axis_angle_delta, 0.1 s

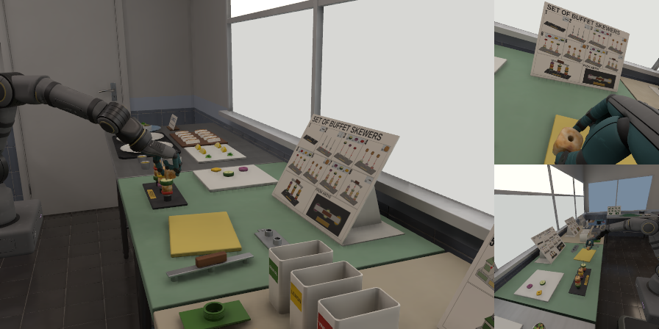R 558 -215 146, 20 37 -91, 88 -47 1, 15, tips 13 20 105, 12 58 106, 6 37 58. Base. Camera 373 -1395 473, 32 91 -25, 94 -33 -1

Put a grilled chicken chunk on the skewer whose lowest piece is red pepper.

position: 0.5 5.8 0.7; rotation: 0.04 0.01 1.00 13.8; gripper: 0.0; thumb: 0.0 0.5 -0.1; index: 0.1 -0.5 -0.1; middle: 0.0 0.0 0.0
